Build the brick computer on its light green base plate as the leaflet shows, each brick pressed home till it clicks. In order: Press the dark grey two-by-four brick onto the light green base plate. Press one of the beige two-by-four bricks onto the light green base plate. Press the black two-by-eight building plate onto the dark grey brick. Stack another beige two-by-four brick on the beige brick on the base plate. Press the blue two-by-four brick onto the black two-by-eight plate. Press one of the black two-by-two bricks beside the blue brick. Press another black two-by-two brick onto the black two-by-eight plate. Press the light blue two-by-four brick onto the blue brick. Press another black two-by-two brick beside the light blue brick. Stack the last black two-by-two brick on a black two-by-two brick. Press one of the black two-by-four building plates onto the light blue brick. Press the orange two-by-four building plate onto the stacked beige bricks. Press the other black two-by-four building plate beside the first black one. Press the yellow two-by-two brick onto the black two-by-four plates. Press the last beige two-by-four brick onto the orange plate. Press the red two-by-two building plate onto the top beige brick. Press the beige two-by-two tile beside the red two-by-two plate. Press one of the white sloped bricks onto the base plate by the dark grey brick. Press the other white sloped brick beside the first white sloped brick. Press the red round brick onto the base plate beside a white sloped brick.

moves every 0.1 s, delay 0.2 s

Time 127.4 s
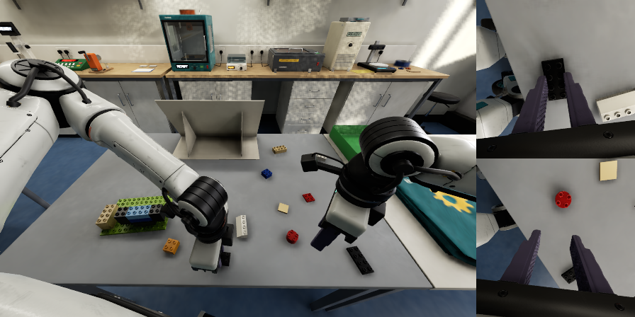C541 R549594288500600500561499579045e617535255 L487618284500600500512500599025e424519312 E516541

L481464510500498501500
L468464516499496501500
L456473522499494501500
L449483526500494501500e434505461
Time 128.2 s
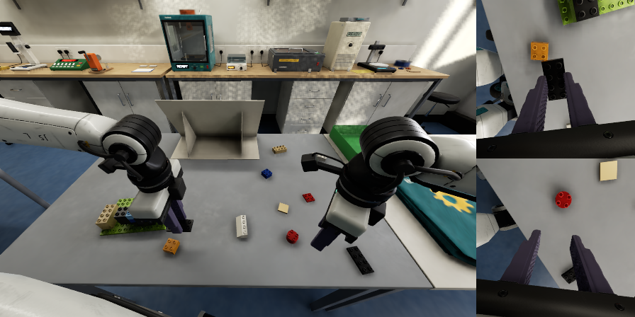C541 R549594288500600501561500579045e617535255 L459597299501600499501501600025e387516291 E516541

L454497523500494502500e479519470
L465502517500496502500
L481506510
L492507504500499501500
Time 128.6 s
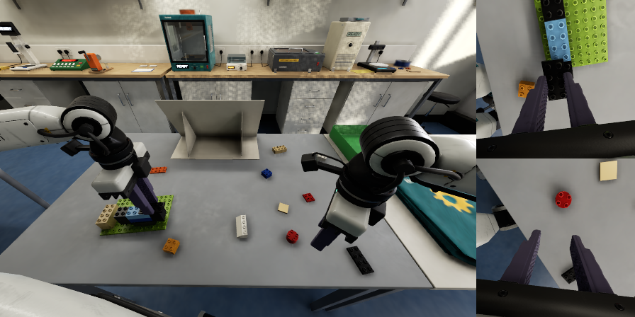C541 R549594288500600501561500579045e617535255 L438595309501600500491501600025e373526274 E516541

hold
L499501501
hold
hold
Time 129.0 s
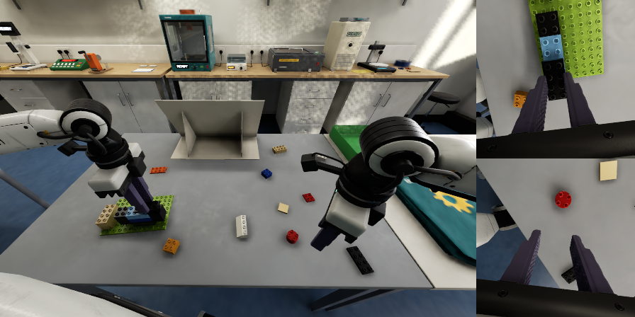C541 R549594288500600500561499579045e617535255 L435597311500600499490501600025e371528271 E516541

L500503500
L500507501
L500507501
L500506500
L500508500501500500500
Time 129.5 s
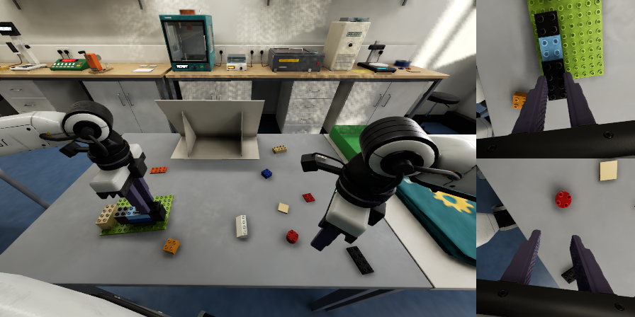C541 R549594288500600500561499579045e617535255 L435598311500600500490500600025e371528271 E516541

L500513499
L500516499
L500519499
L500520499
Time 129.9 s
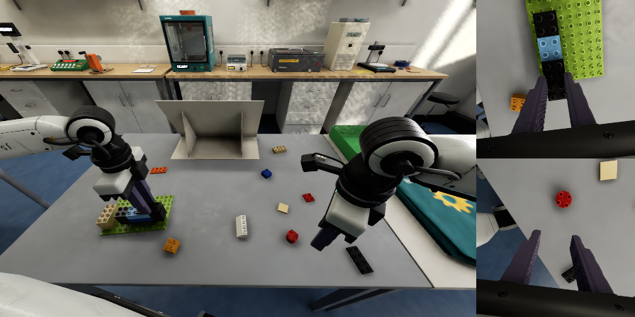C541 R549594288500600501561499579045e616535256 L434600312500600501490499600025e371529272 E516541

hold
hold
L499522499
L499523499
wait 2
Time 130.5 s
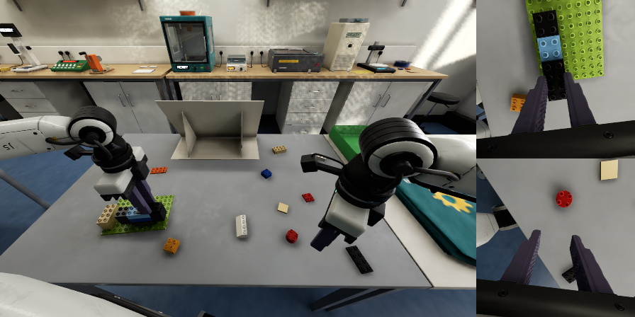C541 R549594289500600501561499579045e616535256 L434600312500600501491499600025e371529273 E516541

L500525500
L500526500
R499501503 L499502503500500500500
hold
hold
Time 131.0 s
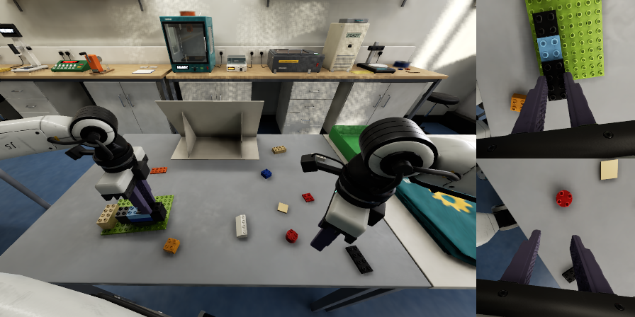C541 R549594289500600501561499579045e616535257 L434600312499600500491499600025e371528273 E516541

hold
hold
L500502497499500500500
L499501495498499499500
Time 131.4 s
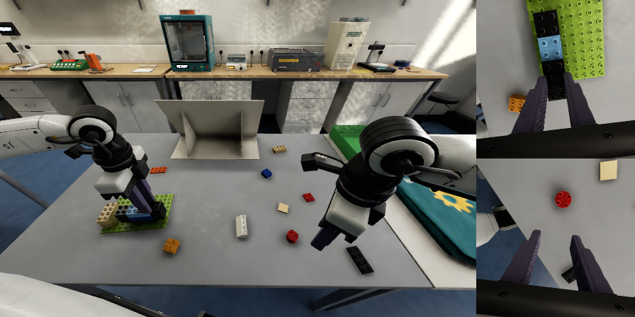C541 R549594288500600501561499579045e616535256 L435600312499600501491499600025e371529272 E516541

hold
L500501498499500500500
hold
hold
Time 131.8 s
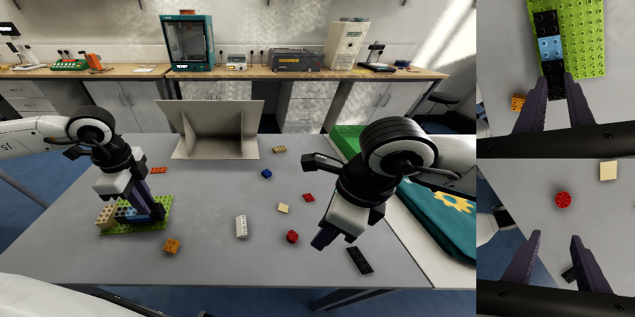C541 R549594288500600501561499579045e616535255 L434600311500600500490500600025e371529271 E516541

L500505499
L500509499
L500512499
L500513499
L500512499
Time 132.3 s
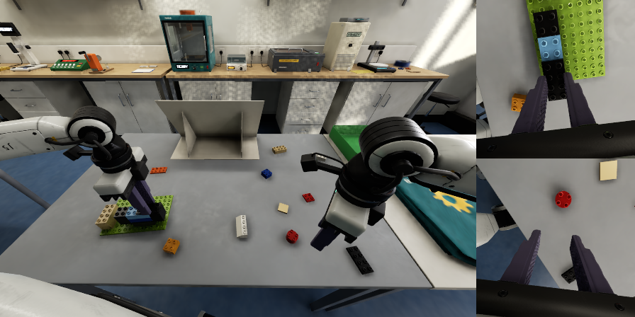C541 R549594288500600501561499579045e616535256 L434601311500600500490500600025e371529272 E516541

hold
hold
L499507499
L499502499
hold
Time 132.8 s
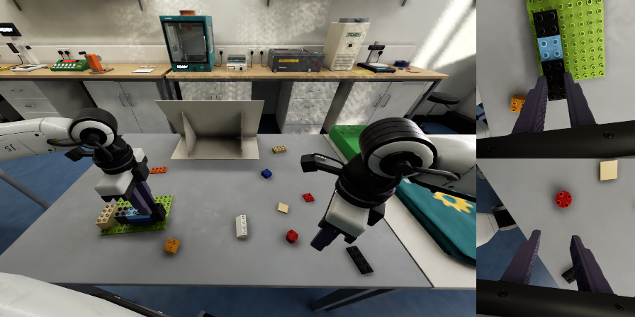C541 R549594288500600501561499579045e616535256 L434601312499600500490500600025e371529272 E516541

L500501499
hold
hold
L500501499499500500510
L500502499499500500508
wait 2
